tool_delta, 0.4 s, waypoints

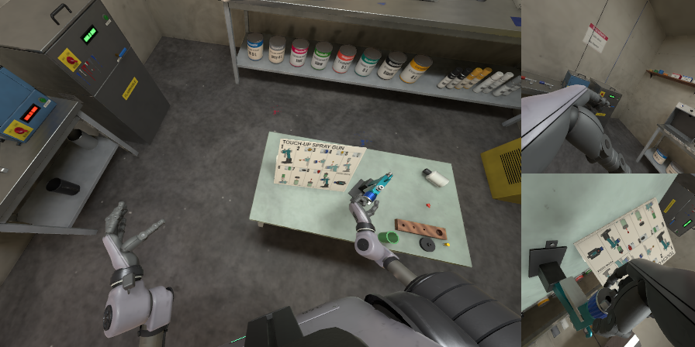R 476 760 175, 72 2 70, -64 42 64, 34, tips 15 12 125, 24 81 126, 5 43 74, -11 40 66, -27 38 59. L -341 506 69, 25 36 90, 91 22 -34, 96, tips 15 12 123, 26 -105 124, 5 -106 125, -16 -106 122, -40 -102 103. Base. Head -18 69. Camera 958, 0 93 36, 100 0 0

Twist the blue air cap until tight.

R500502501501501441500t500500500i500500500m500500501r500500500l500500500 L500500500 B500500500 E500500
